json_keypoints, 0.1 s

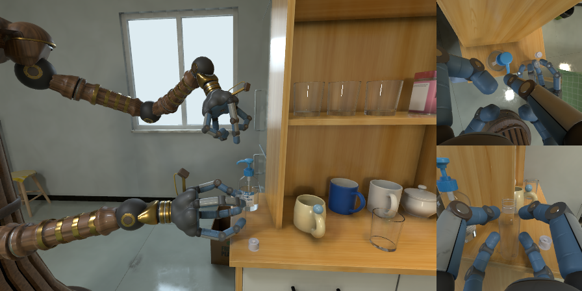R 870 -37 70, 98 17 0, 12 -70 -71, 52, tips 0 -34 179, 34 1 179, 0 38 179, -38 0 179. L 866 114 233, 41 -36 -84, 51 -67 54, 15, tips 0 0 179, 34 0 132, 0 -34 132, -34 0 132. Camera 860 -563 372, -8 97 -23, 100 7 -2
{"right": {"points": [751.6, -57.7, 70.5, 865.4, -11.7, 95.7, 874.1, -62.1, 44.6], "thumb": [0.0, -34.0, 179.2], "index": [34.0, 0.6, 179.0], "middle": [0.5, 37.9, 179.5], "ring": [-37.5, -0.3, 179.4]}, "left": {"points": [816.1, 156.8, 333.6, 874.8, 102.0, 242.7, 857.0, 125.2, 223.9], "thumb": [0.0, -0.1, 178.8], "index": [34.4, -0.3, 132.2], "middle": [0.1, -34.4, 132.1], "ring": [-34.3, -0.2, 131.9]}}

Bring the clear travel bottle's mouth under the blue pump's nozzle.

{"right": {"points": [751.2, -57.6, 75.5, 866.0, -17.8, 94.5, 872.7, -55.8, 55.9], "thumb": [0.0, -31.7, 177.6], "index": [28.4, 0.0, 176.8], "middle": [0.0, 28.4, 176.1], "ring": [-27.7, 0.0, 176.2]}, "left": {"points": [816.2, 156.7, 333.6, 874.9, 101.9, 242.7, 857.0, 125.3, 223.8], "thumb": [0.0, -0.3, 178.6], "index": [34.5, -0.4, 132.1], "middle": [0.1, -34.7, 132.9], "ring": [-34.7, -0.2, 132.2]}}
